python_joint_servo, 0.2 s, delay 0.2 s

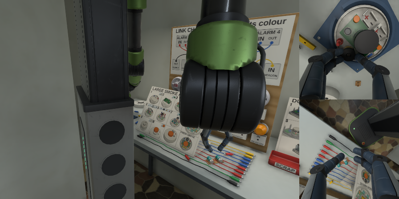R joints -48 -28 115 -39 -82 -99, 268 -113 137, -4 -3 -100, -87 50 2, 21, tips 0 -20 145, 12 18 147, -12 18 146. L joints 69 12 61 -43 -72 -86, 174 663 50, -1 0 -100, -87 50 1, 27, tips 0 23 145, 12 -22 146, -12 -20 146. Torso joints 823. Base. Camera -205 -486 474, 44 86 -27, 89 -45 1
right.servo_j([-0.836, -0.481, 2.004, -0.679, -1.433, -1.735])
right.gripper.move(0.021)
right.move_thumb(0.000, -0.020, 0.145)
right.move_index(0.012, 0.018, 0.147)
right.move_middle(-0.012, 0.018, 0.146)
left.servo_j([1.201, 0.216, 1.067, -0.743, -1.254, -1.493])
left.gripper.move(0.027)
left.move_thumb(0.000, 0.023, 0.145)
left.move_index(0.012, -0.022, 0.146)
left.move_middle(-0.012, -0.020, 0.146)
torso.move(0.823)
base.move(0.000, 0.000, 0.000)

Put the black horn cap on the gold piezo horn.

right.move_thumb(0.000, -0.020, 0.146)
right.move_middle(-0.012, 0.018, 0.147)
left.servo_j([1.202, 0.221, 1.052, -0.744, -1.247, -1.488])
left.gripper.move(0.012)
left.move_thumb(0.000, 0.019, 0.145)
left.move_index(0.012, -0.020, 0.145)
left.move_middle(-0.012, -0.018, 0.146)
